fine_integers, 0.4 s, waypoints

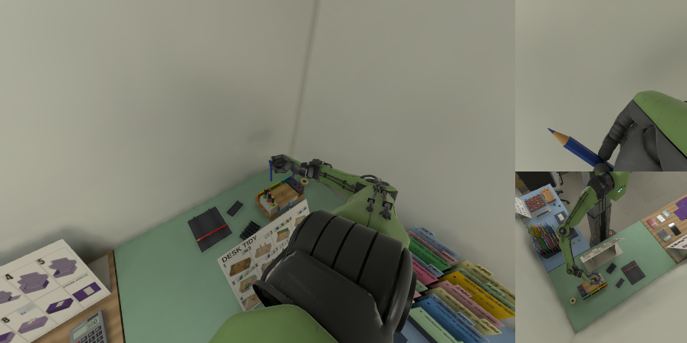R 424 -509 339, 51 85 -12, 86 -51 4, 0, tips 17 35 106, 19 55 108, 6 44 65, -10 42 57. Base. Head -49 46. Camera 103 -62 874, 46 -52 -72, -75 -66 0
42433,-50855,33909,-16975,-9999,-15368,0,1732,3515,10616,1860,5528,10830,643,4418,6480,-984,4231,5744,0,0,0,-8510,8003

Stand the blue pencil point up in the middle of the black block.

42424,-50847,33915,-16903,-10074,-15381,0,1767,3892,10460,1953,5056,10550,642,4425,6480,-981,4142,5737,1,0,-1615,-8506,8003
